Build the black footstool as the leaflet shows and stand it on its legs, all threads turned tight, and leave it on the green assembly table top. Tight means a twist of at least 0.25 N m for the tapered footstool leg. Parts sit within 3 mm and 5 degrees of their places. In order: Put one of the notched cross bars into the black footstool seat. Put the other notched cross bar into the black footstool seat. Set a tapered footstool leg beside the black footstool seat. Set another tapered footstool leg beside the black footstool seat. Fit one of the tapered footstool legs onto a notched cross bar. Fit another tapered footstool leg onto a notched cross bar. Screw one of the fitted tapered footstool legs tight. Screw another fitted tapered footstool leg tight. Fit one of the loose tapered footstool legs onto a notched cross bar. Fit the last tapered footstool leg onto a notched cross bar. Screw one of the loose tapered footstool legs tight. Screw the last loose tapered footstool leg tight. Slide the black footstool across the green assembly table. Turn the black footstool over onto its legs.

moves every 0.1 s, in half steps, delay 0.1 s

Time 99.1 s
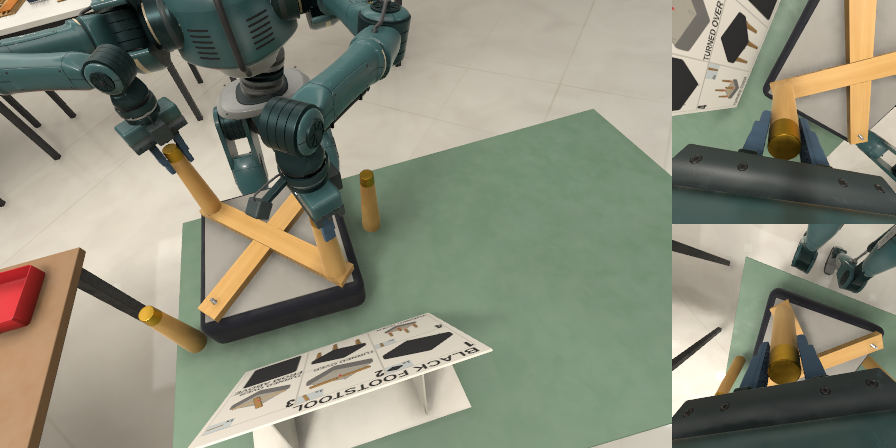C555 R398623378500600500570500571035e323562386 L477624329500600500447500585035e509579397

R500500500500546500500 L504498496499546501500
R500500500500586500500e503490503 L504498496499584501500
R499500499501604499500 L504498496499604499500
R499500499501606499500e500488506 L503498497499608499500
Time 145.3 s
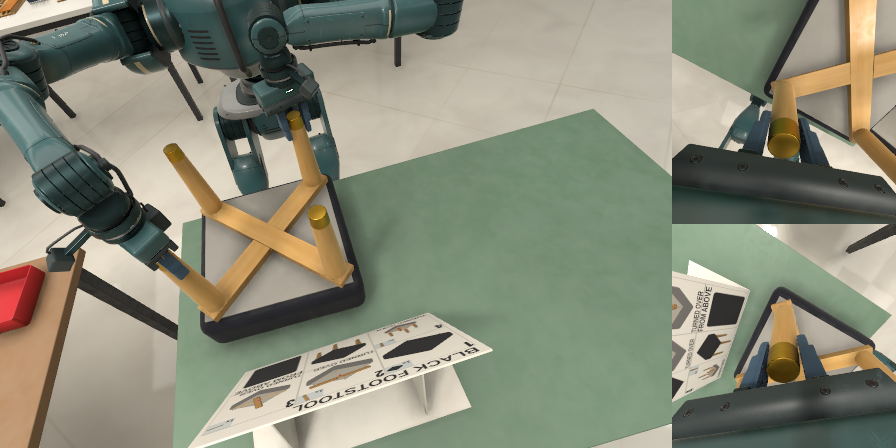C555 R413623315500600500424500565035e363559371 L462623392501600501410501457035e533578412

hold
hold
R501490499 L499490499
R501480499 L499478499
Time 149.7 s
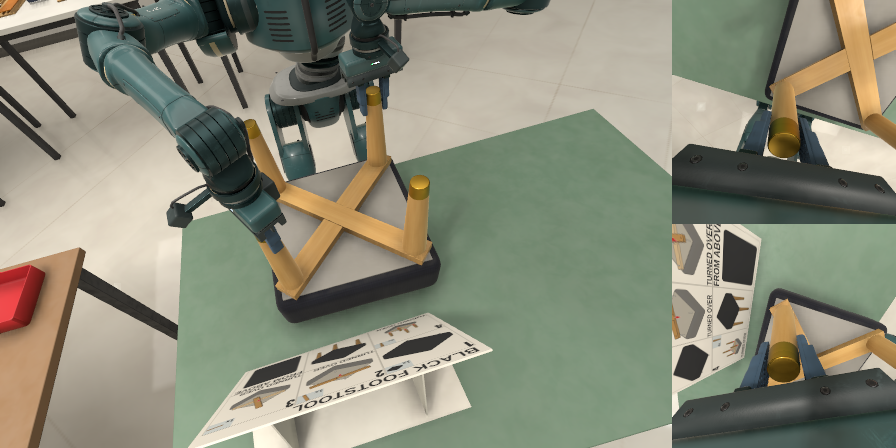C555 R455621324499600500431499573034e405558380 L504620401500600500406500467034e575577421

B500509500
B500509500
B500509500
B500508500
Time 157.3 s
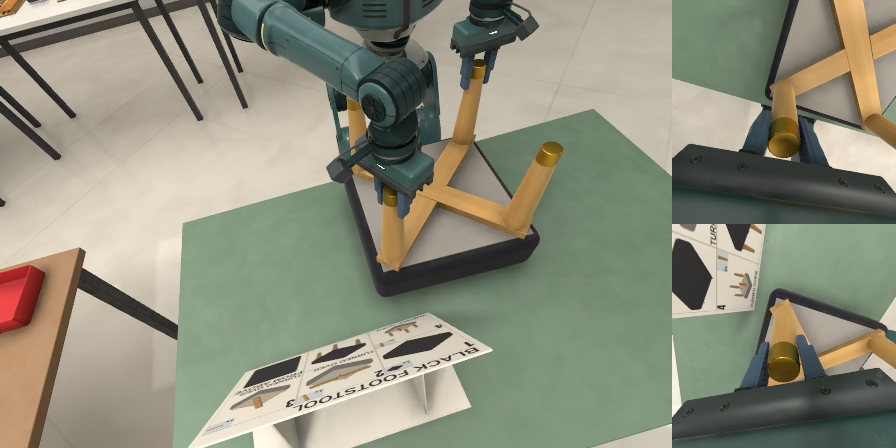C555 R507621336500600500434500575034e457558392 L558620411500600500404501470034e628577433

R492486517500520500500 L541488478500520500500
R492486523500522500500 L545488474499522501500
R491486527500524500500 L547488471497524500500
R488486530500526500500 L545488468499526499500
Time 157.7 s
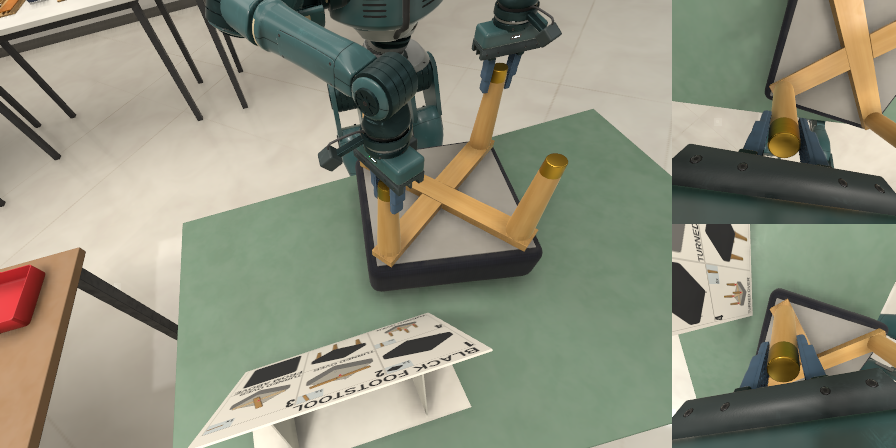C555 R505621340500600499449500586034e452555394 L569620405500600500401500489034e634579440

R488486533501526499500 L543488464499528499500
R488486536501526499500 L540488461497528500500
R490488540500526500500 L537486461497528500500
R491486541500526500500 L533486460497528500500
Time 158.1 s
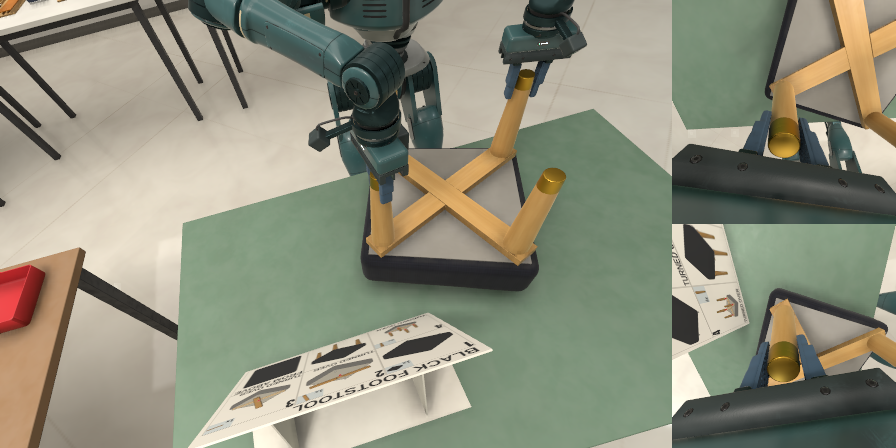C555 R502621346500600499466500594034e447553395 L578620397500600501400500508034e636580442

R491486541501526499500 L529486458497528500500
R491486541501524499500 L522488460497526500500
R491488541501524499500 L516488463497526500500
R492486540501522499500 L512486464497524500500
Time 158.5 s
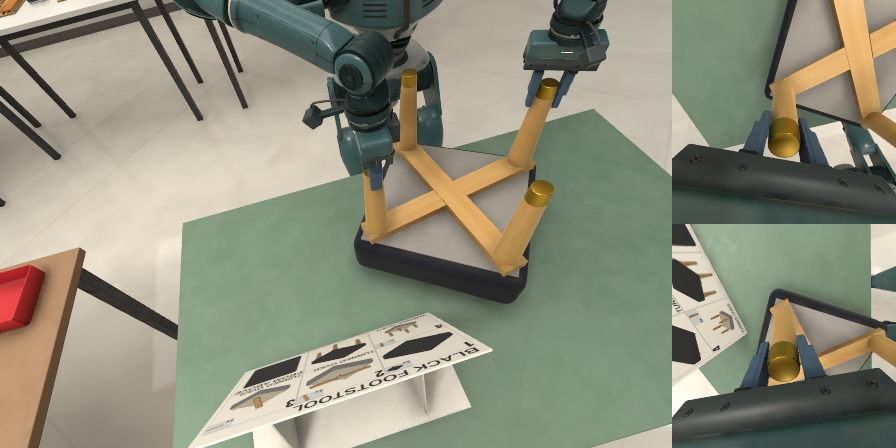C555 R499621354499600499487501599034e441550398 L585621388500600500404500529034e636580442

R495486537501520499500 L508486469499522501500
R496488533501516499500 L504486473499518501500
R496490527501512499500 L500488477497514500500
R500500517500506500500 L495498487497508500500
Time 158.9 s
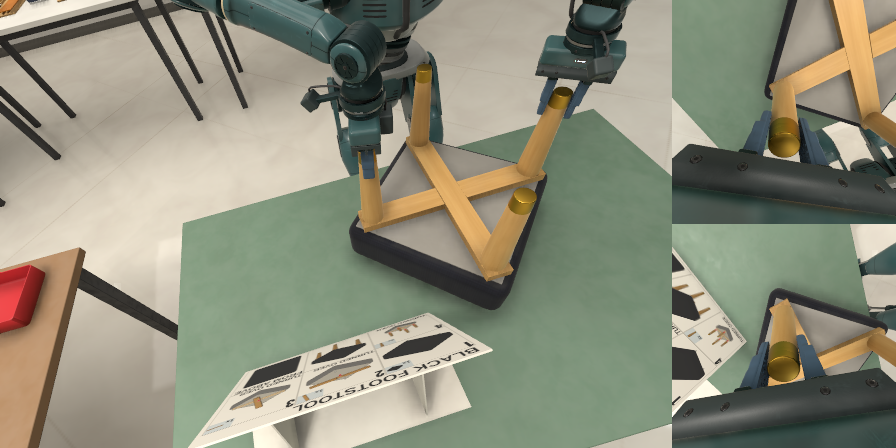C555 R498621360499600500503500600034e437547401 L588621381500600501410500543034e634580439

R503510508 L494508497
R504506504 L493506502
hold
hold
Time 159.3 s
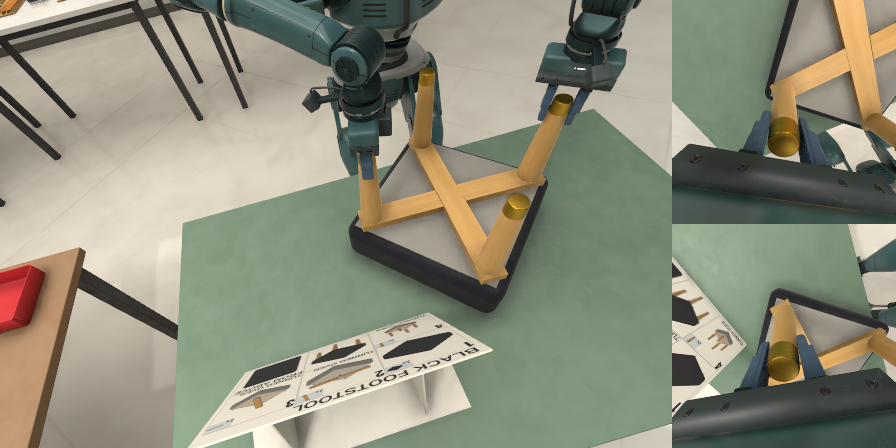C555 R497623361499600499505501600034e436548401 L588623380500600500411501545034e633581439

R503508506501498499531 L493504502500500500531
hold
L494504503
hold
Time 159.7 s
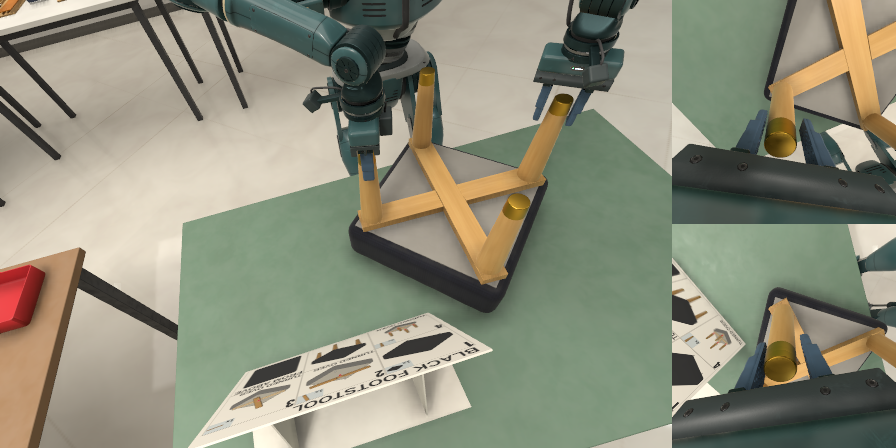C555 R498623362500600500505501600047e437548401 L587623380500600499411501545049e633581438

hold
hold
hold
hold
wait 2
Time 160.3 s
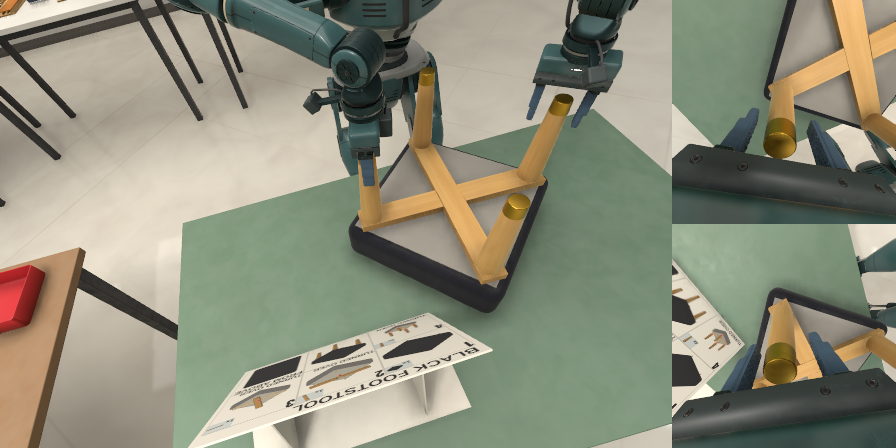C555 R498624362499600500504500600065e437548401 L587624380500600500411501545065e633582438

hold
R499498501
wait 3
R500484500500500500520e503488506 L500482500500500500520e500484500
R500462500 L500458500
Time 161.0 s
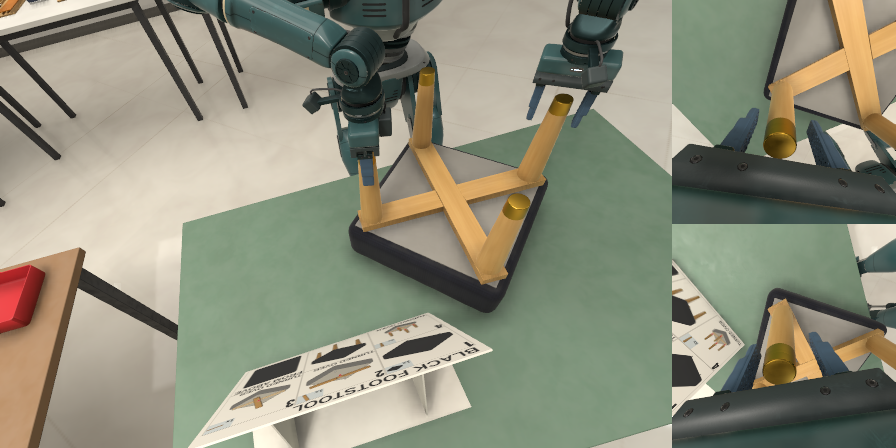C555 R498624362499600500504500600065e436548401 L587623380500600500411500545065e633582438

R499434499500494497500 L501430501499494504500
R496418499501486493500 L506416503497484511500
R483430495503468486500 L526430505499470521500
R469454492501450479500 L547458509499456533500
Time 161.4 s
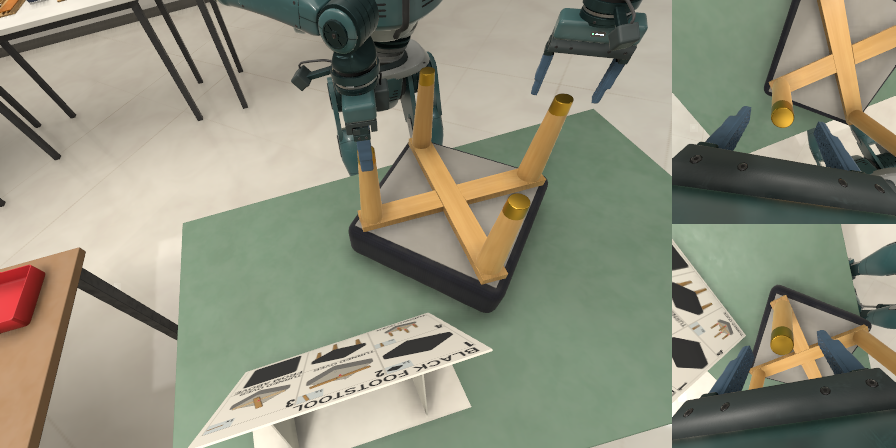C555 R497609362503600501496500600085e435544404 L588608381495600498407496537085e633576439

R454478487498440473500 L564484511501446540500
R446494484495438468500 L571498513507444542500
R444502483491434466500 L562514510511442546500
R449506484487432465500 L547528506515442548500
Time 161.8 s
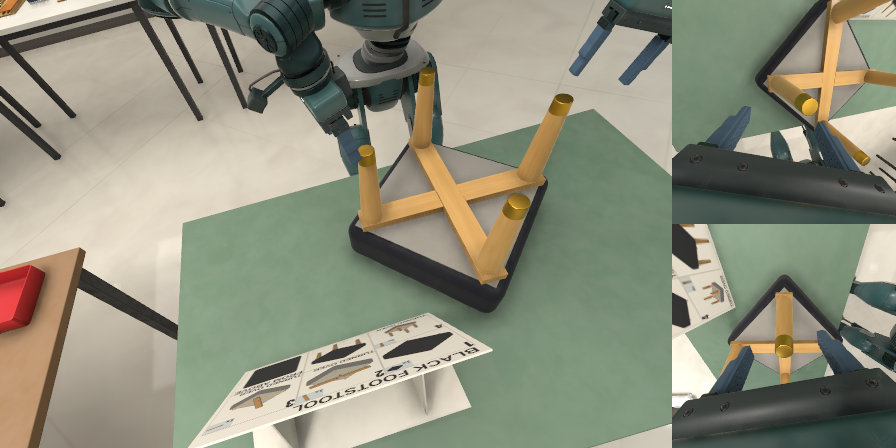C555 R487605359524597505454507589085e421552408 L602605383467594493406467498085e643579452

R457516487482430464500 L530540504522442552500
R469526489477430461500e462550516 L513546501528444555500
R480532492471432458500e468548516 L499554499532446556500
R490534496465434455500e475548512 L491562497537450557500
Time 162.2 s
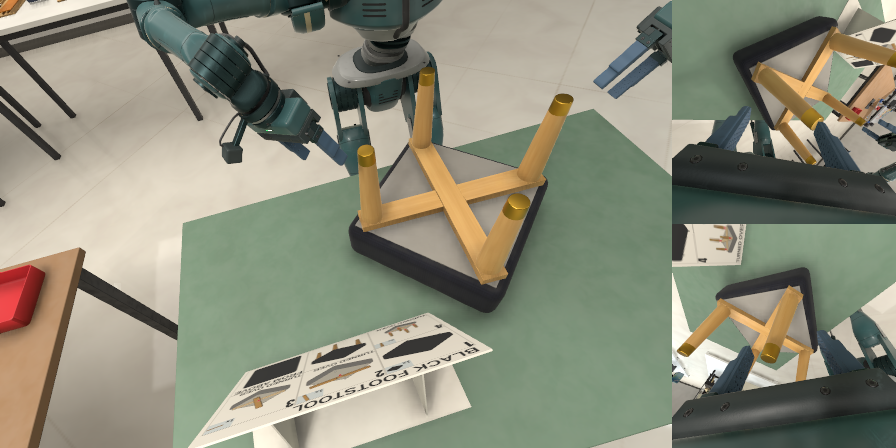C555 R478610356551586511421541545085e409566413 L607616384433573486443437448085e649589466

R499540499459436456500e480548509 L484570496542456557500
R504544498455438454500 L480576495545460557500
R508550500451440453500 L479578493546466556500
R513554501448444453500 L482576496546472556500
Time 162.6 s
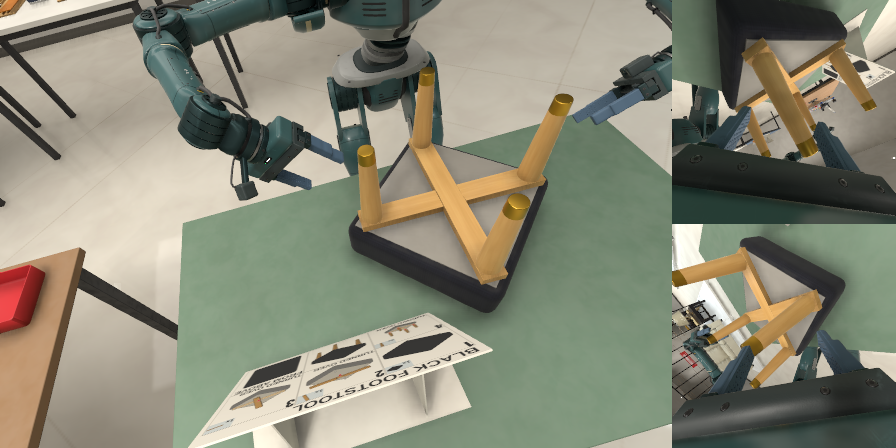C555 R479618356570570515429571497085e406574414 L604630383414548481485443419085e648596468

R514556503444450452500 L483576495548480554500
R514558503442456450500 L483578495546484553500
R514560503440462450500 L483578495545488549500
R514560503438466452500 L487576496541494544500
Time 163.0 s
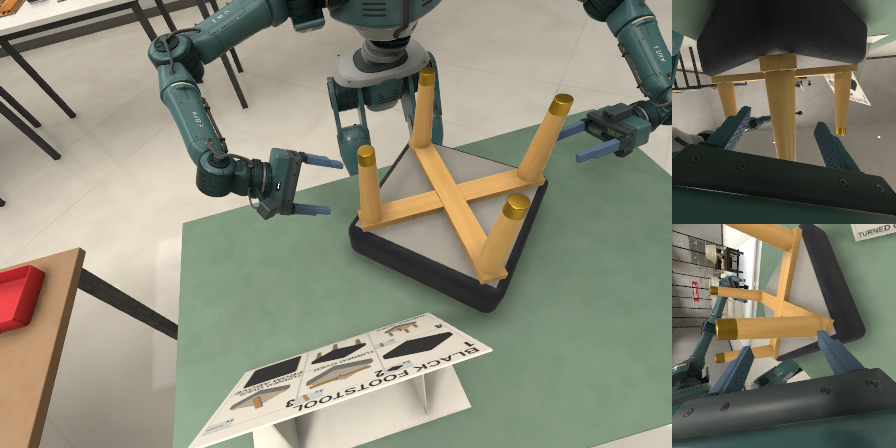C555 R482631357586548519469578446085e406586414 L600648382404517479517476404085e643609464

R514558503437472453500 L489558497530498532500
R514558503438476455500 L491538497517500519500
R513560504440482456500e535562484 L497518500509500508500
R511560503441486457500 Le501498496
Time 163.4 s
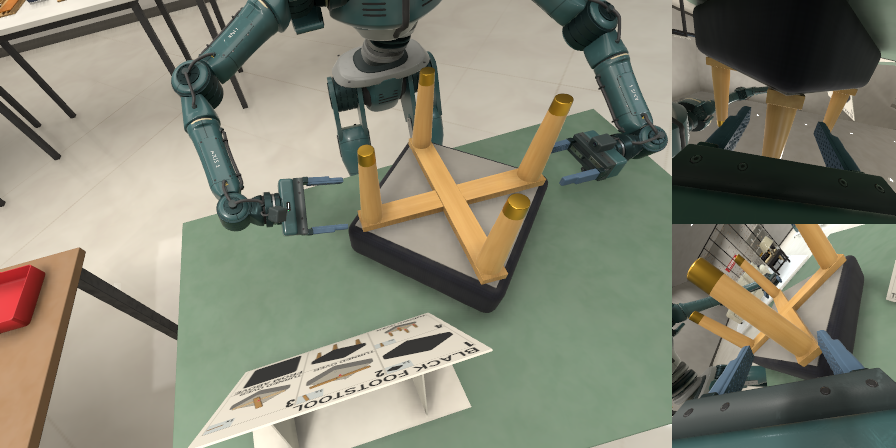C555 R485644357595524521507549413085e411600412 L598659382402500479521499402085e633621456

R511558503444490460500 L500500500500500500500
R511556503451494464500
R509544503464498474500
R507528501477500484500
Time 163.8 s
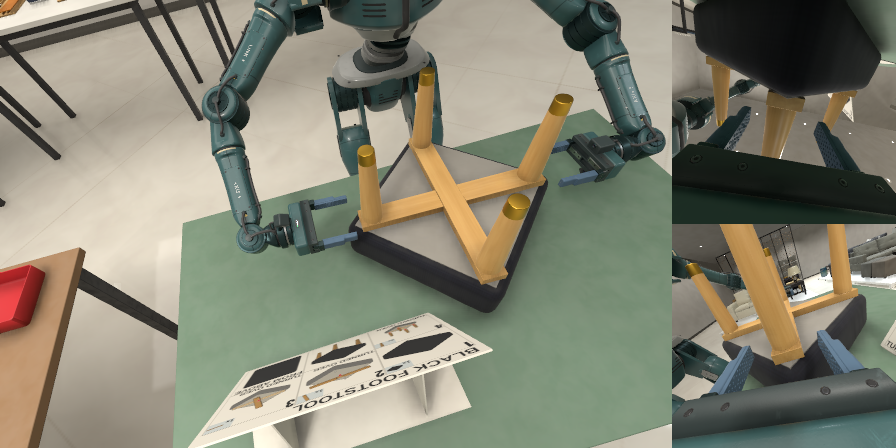C555 R487657358598502522522506403085e423616410 L598659382402500479521500402085e633621456

R503512500489500492500
R500504500
hold
hold
R507504504 L492504500
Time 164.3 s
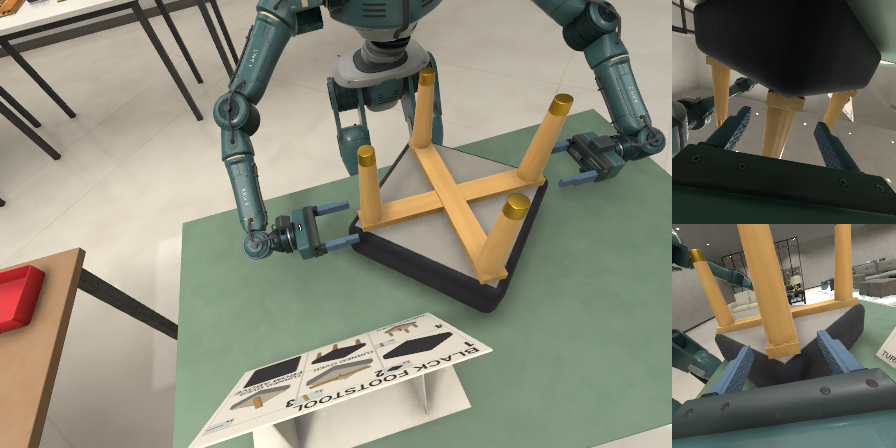C555 R488659358598500522522500402085e426619409 L598659382402500479521500402085e633621456

R519506510 L482508499
R531510516 L466514498
R540512519500502500500 L456516497
R543510516 L455514495500502500500
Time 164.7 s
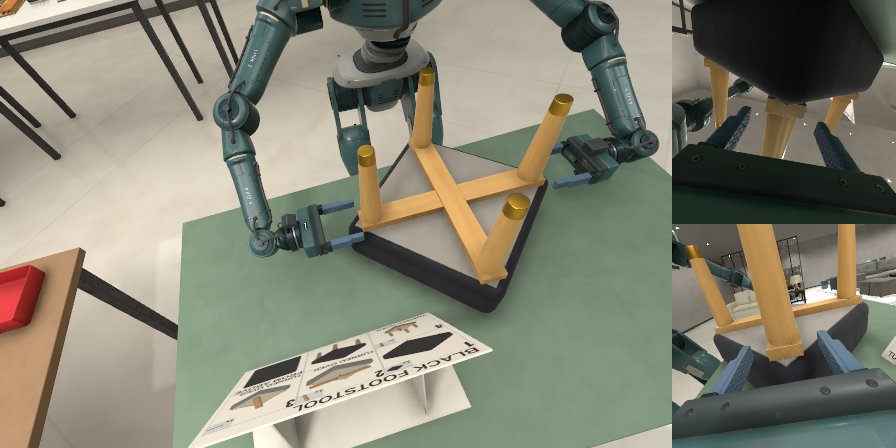C555 R491660360598500522522500402085e425619410 L594661382402500479521500402085e632622456

R538508509 L460508492
R530506506 L470506494
R518504504 L482504496
R509500503
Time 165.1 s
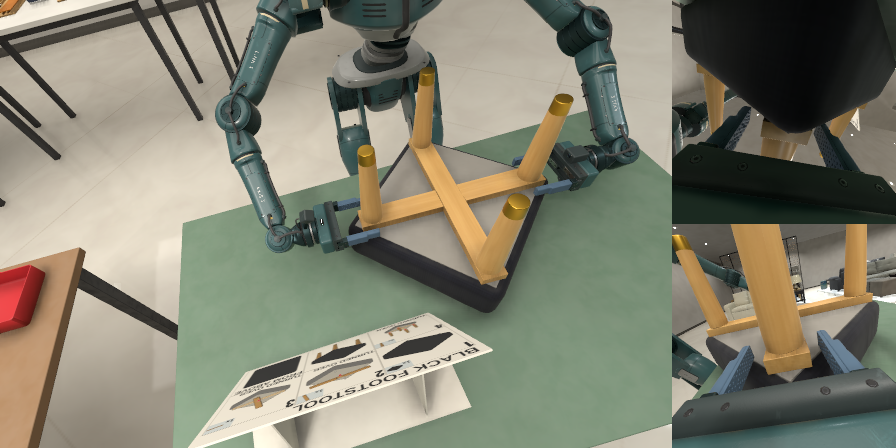C555 R500662363598500521521500402085e425621411 L585663380402500480520500402085e630624455

R503500500 L497500500
hold
hold
R500500500500500500460 L499500501500500500460
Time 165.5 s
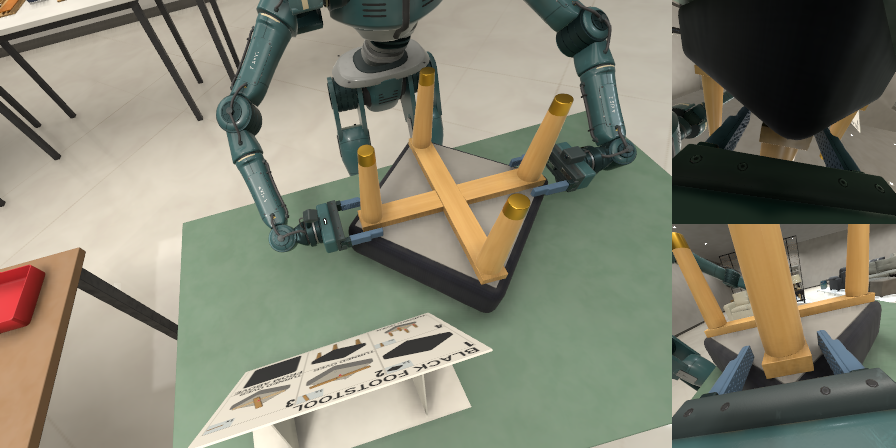C555 R501662363598500521521500402085e426621411 L584663380402500480520500402085e630624455

R500500500500500500460 L499500501500500500460
R500500500500500500460 L500500500500500500460
R500500500500500500460 L499500499501500501460
R500500500500500500460 L499500499501498501460
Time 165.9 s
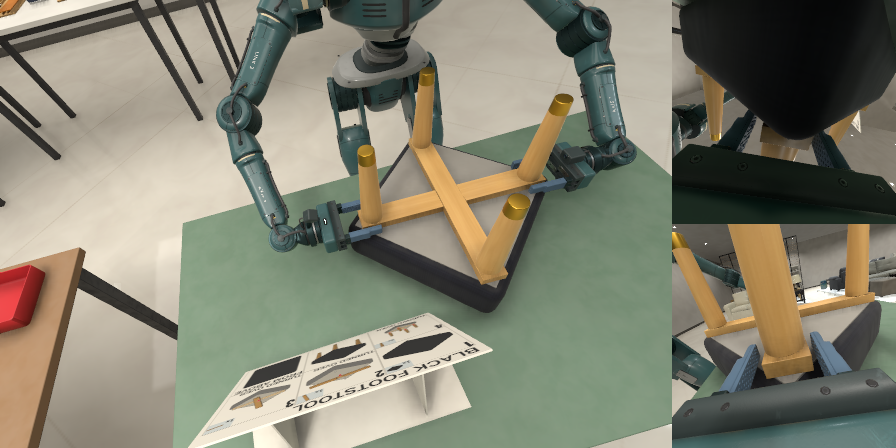C555 R501662363598500521521500402064e426621411 L584663380402501480520500402065e630624455

R499500501500500500460 L499500499500500500460
R500500503500500500490 L499500501500500500490
R500500503500500500490 L499500501500502500490
R500500503500500500490 L499500501500502500490
hold
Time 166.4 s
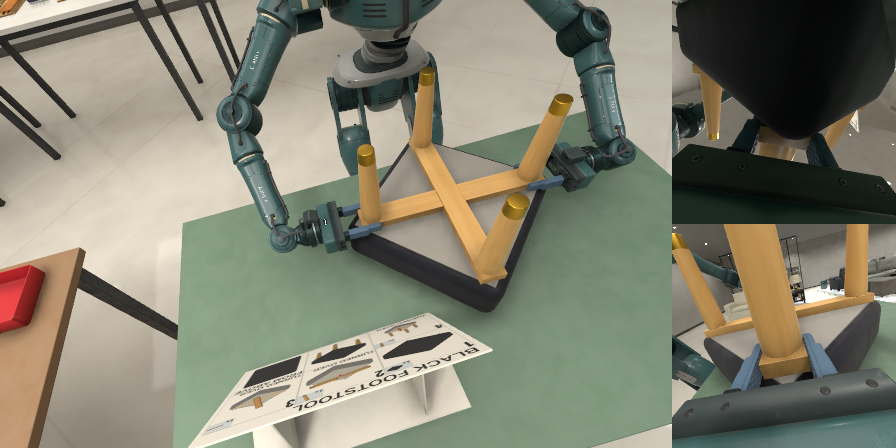C555 R501662363598500521521500402050e426621411 L584663380402500479521501402050e630624456

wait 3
R500488503 L497488503
R499474504 L497474503
R500448503503500500500 L497448503501502501500
R501424499507500498500 L500424500506502503500
R501410499511500500500e466458501 L500412500510502504500
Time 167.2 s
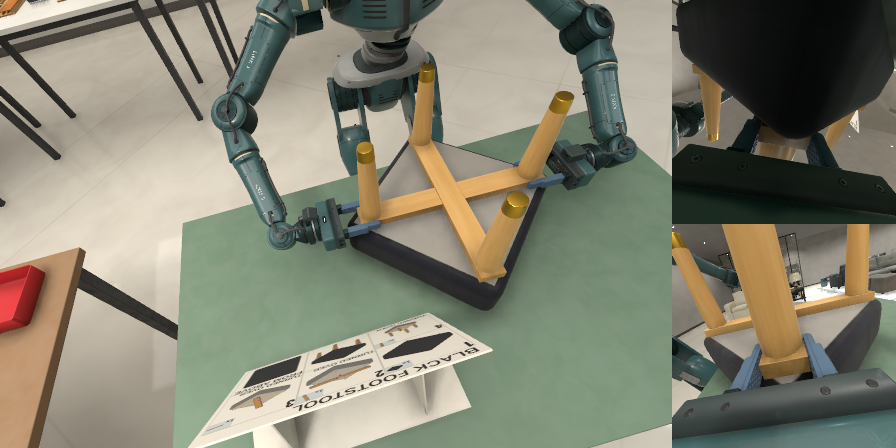C555 R501657363598501521521503402050e420617412 L584658380402501479521503402050e635620459

R501414501518500501500e469456498 L500416503519502507500
R500416500527500501500 L499418504526502508500
R501422501533500504500 L497424506530502509500e523464508
R500422500538502503500 L499424504537502511500e521460504
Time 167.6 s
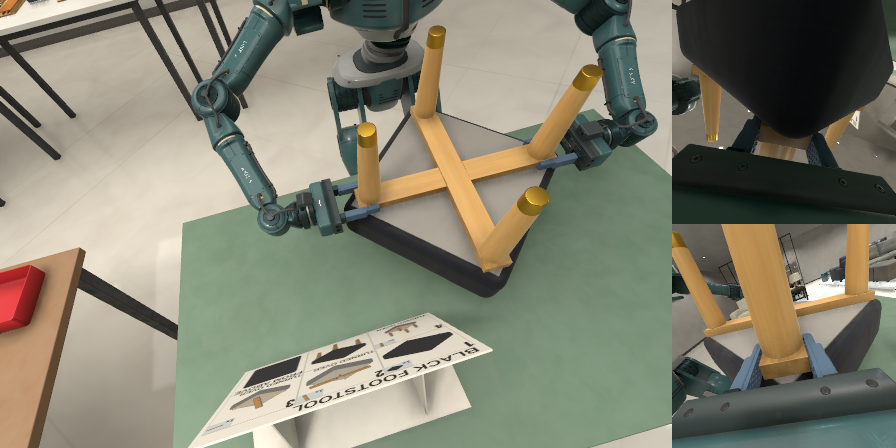C555 R501643363598501521521518404050e415610412 L584644380402502479521518404050e640614462

R500422503545502505500 L499424504544504512500e517462502
R500426503551502507500 L497428506548504513500e514466503
R500432500554502507500 L497434506553502514500e513470504
R500442500558502509500 L499442504555502514500e511468503
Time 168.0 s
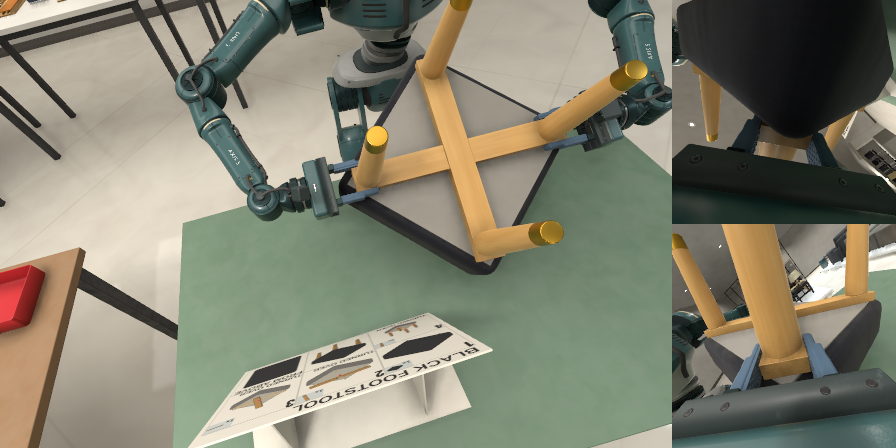C555 R501628363598501521518552416050e411602413 L584629380402501479519552416050e644606464

R500448500560502510500 L497448503558504514500
R501458501561502511500 L497458503560504516500
R501468501562502510500 L499468504560502516500
R501478501561500509500 L499476504561502514500
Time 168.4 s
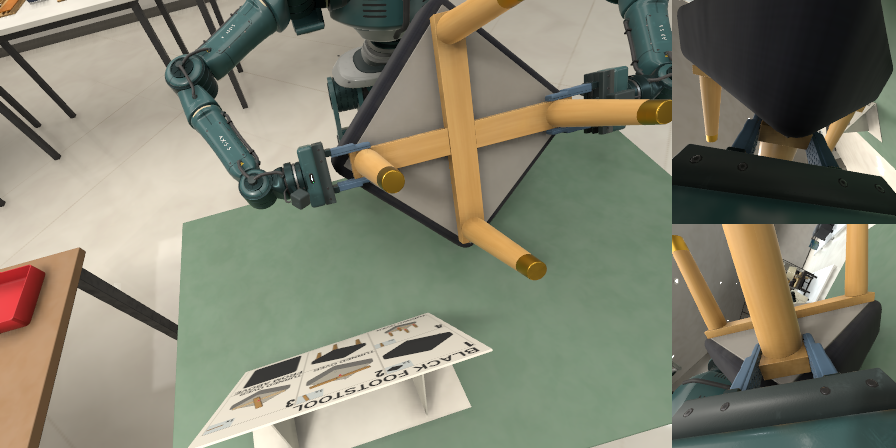C555 R501618363598501521510585448050e409596413 L584620380402501480512585448050e646600464

R501482501560500510500 L497480503558500514500
R500484503561500511500e501482493 L497484503560500516500
R500484503562500510500e499484499 L497484503561500514500
R500486503562502510500e500488497 L499484501561502514500
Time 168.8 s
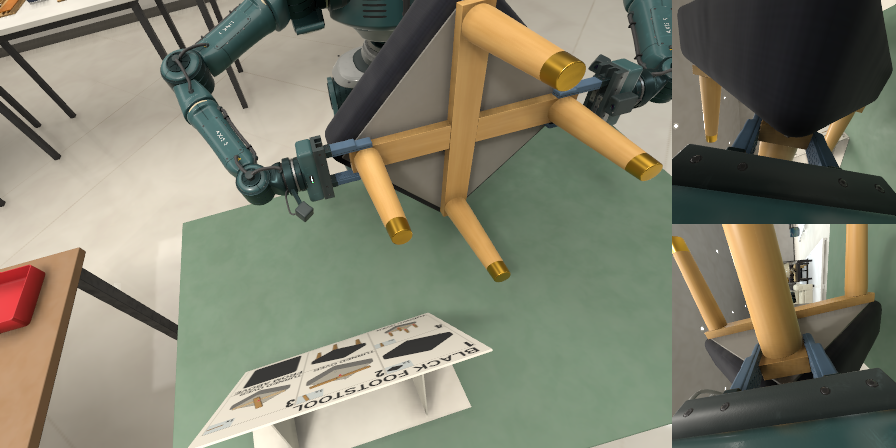C555 R501616363598501521499600499050e408592412 L584617380402501480501600499050e647596464

R500486503561502509500e500486497 L499486501560502513500
R500488503561500509500 L497490503560500513500
R501486501561500509500 L499488504561500514500
R503488503562502510500 L499490504561500514500e501484496
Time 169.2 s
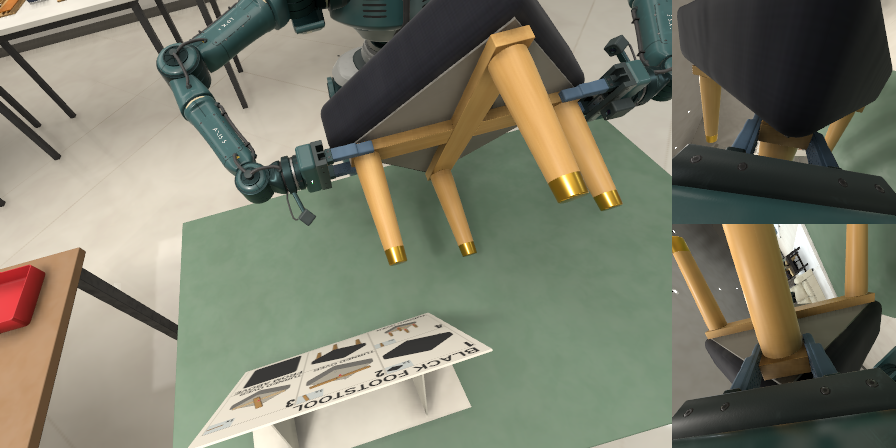C555 R501615363598501521491591540050e408590412 L584615380402500480492591540050e647594463

R503490503561502509500 L497492503560502513500
R500496503558502509500 L497498503558502512500
R500504503557502507500 L497506503555502512500
R501514501554502507500 L497516503553502512500
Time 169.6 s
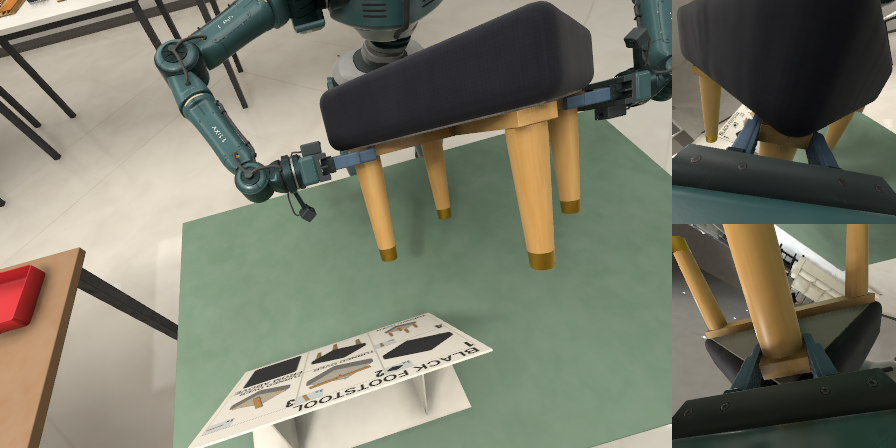C555 R501615363598501521483562577050e409588411 L584615380402500479484562577050e647591462

R501522501550502506500 L497524503548502510500
R501530501544502506500e512506487 L496534504544502509500
R500538503540502505500e515510484 L496540504538502506500
R501542501533502504500e514516488 L497544503533502506500e490512482
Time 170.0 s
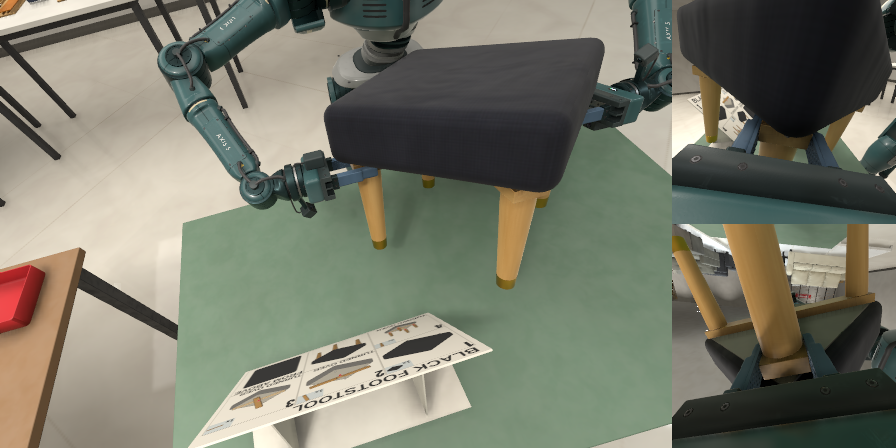C555 R501622363598501521479526594050e411589410 L584622380402499479480527594050e646593461

R503542503527502504500e515520490 L497546503526502505500e488512480
R501538501520502502500e515518490 L497542506518502504500e488514483
R500536503514502500500e514520491 L497538506514502503500
R500530503508502500500e511518494 L496530504509502503500
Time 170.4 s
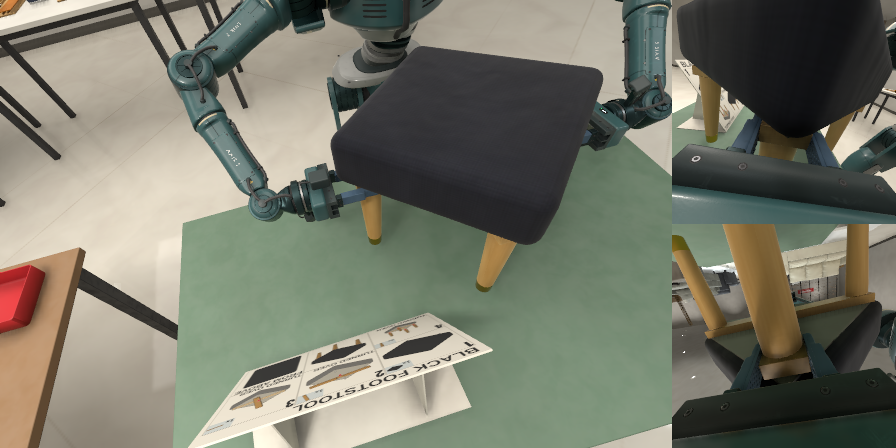C555 R501632363598501521479504598050e414592407 L584633380402499479479504598050e644596457

R500522503e507516498 L496524504503502500500
R500516503e507512496 L496516504
R502512504499502499500 L496512504
R503508503 L499510504500502500500
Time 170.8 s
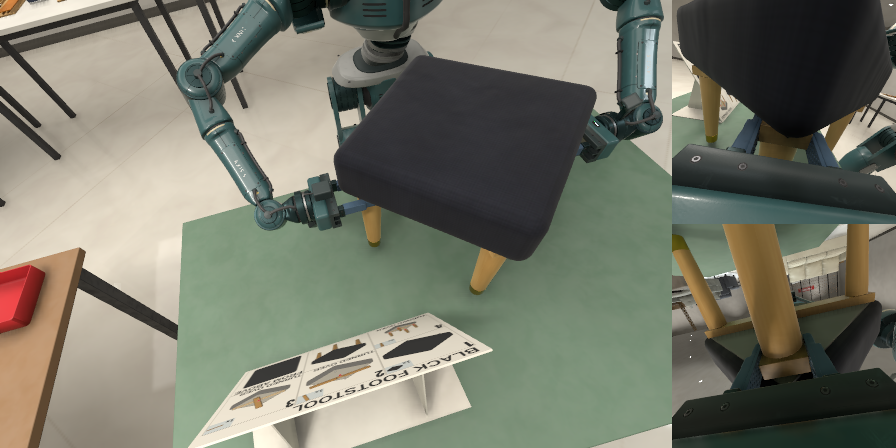C555 R501640363598500521479500598050e417596406 L584640380402500479479500598050e642599455

R501504501 L499506504
R501500501499502499500 L496502504
hold
hold
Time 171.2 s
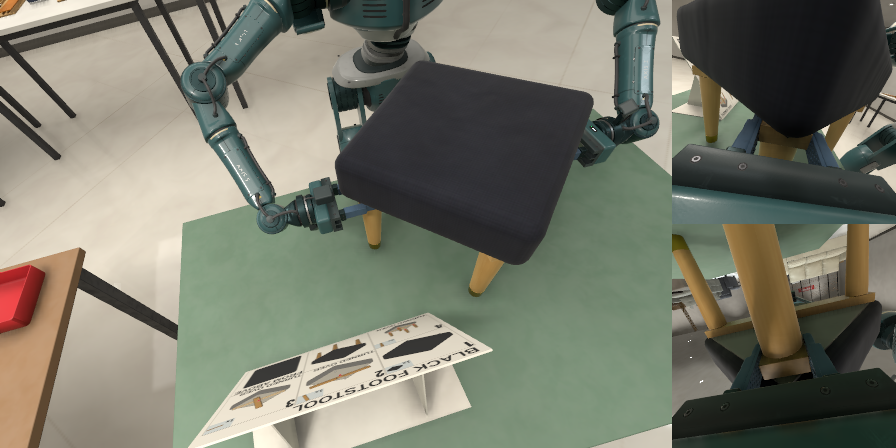C555 R501642363598500521479499598050e418597405 L584643380402500479479499598050e641601454

R500500503499502499525 L497502506500502500525
hold
hold
L499508501499500499500
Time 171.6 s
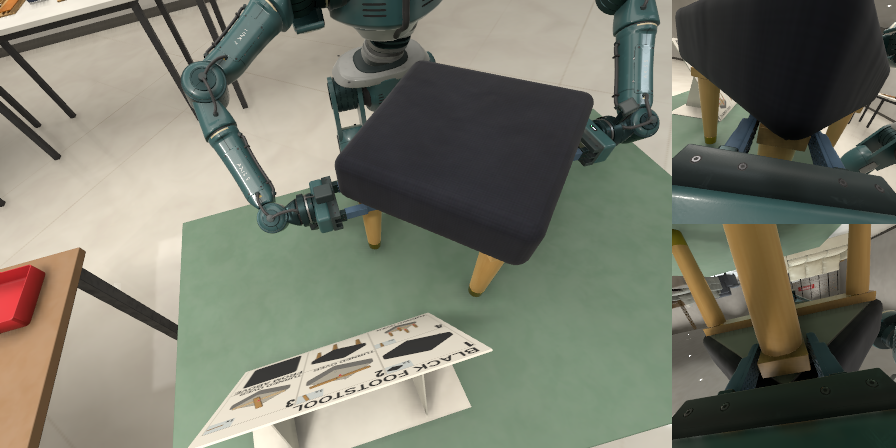C555 R501641363598500521479500598068e418597405 L584642380402499480480500598068e641601454

R499506501
hold
hold
hold
R489500497 L507506504
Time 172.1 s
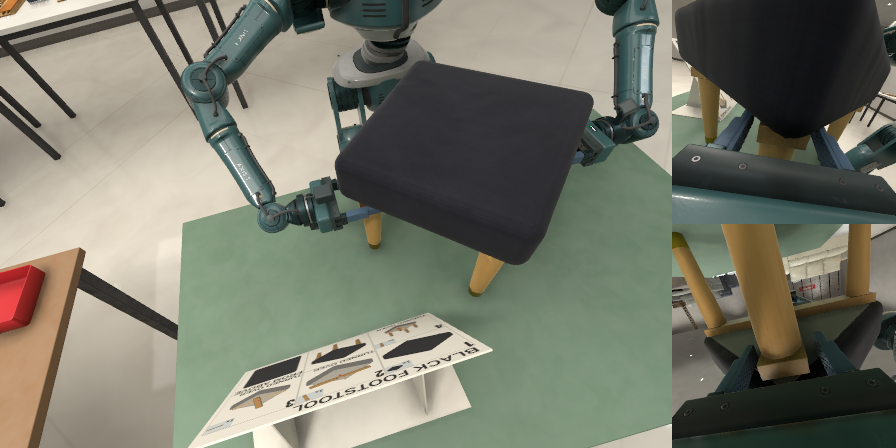C555 R501642363598500520480500598075e418598405 L584642380402499479479500598075e641601454

R477502495 L521506507
R457504492 L544506509
R442504488 L558506512
R435504487 L565508513
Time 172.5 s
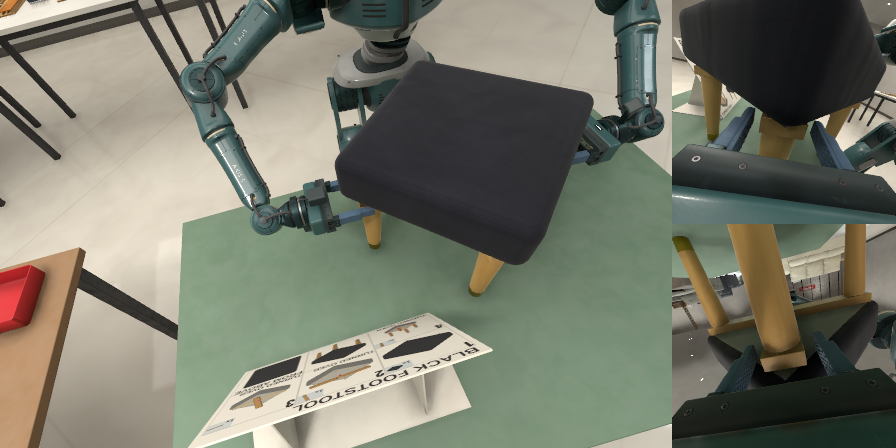C555 R496643362598500520480500598075e417598406 L589643381402500479479500598075e642601455

R433504486 L567506514
R433504486 L567504514
R437504487 L563504513
R455504492 L547504509
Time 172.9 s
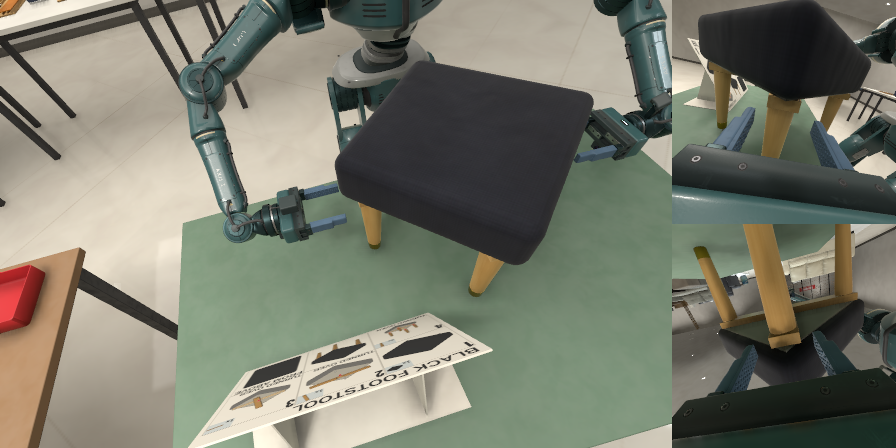C555 R481644359598500520480500598075e415599408 L604644384402500479479500598075e642603456

R472502495 L528502505
R487500496 L511500503
L504500501
hold
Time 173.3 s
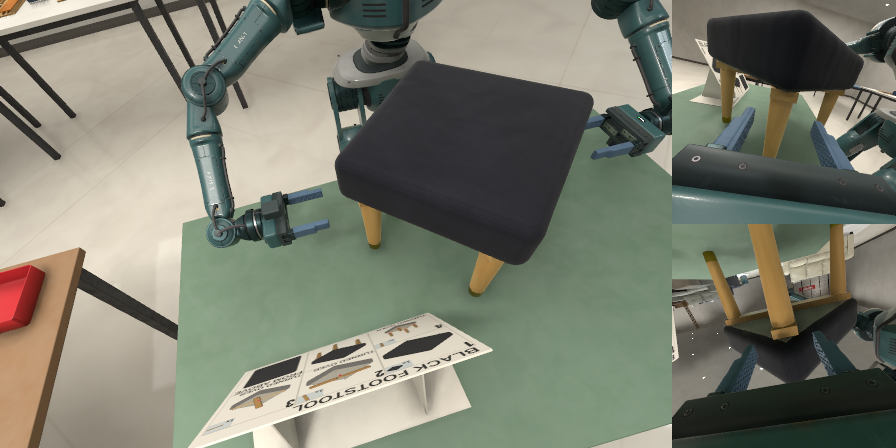C555 R474644357598500520480500598075e416600408 L611645386402500479479500598075e641604456

hold
hold
hold
hold
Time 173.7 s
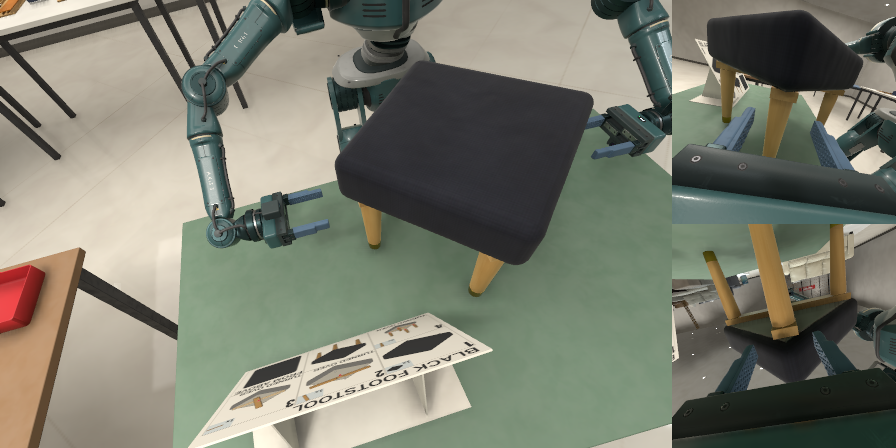C555 R474644357598500520480500598075e416600408 L611645386402500479479500598075e641604456

hold
hold
hold
hold
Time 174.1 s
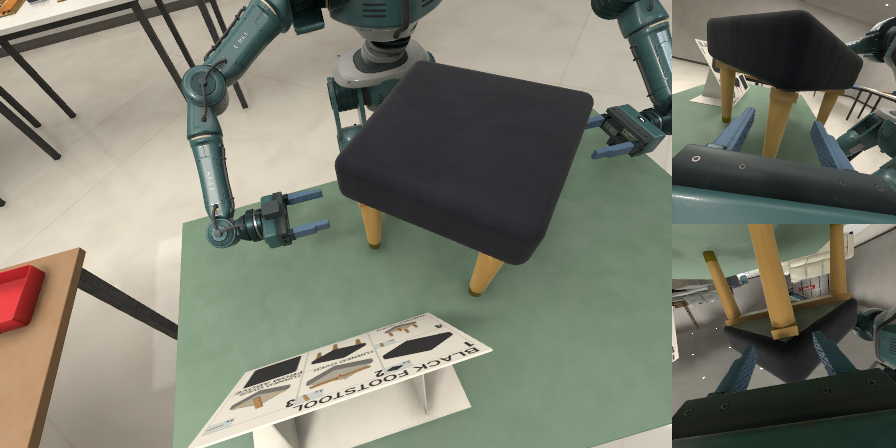C555 R474644357598500520480500598075e416600408 L611645386402500479479500598075e641604456

done
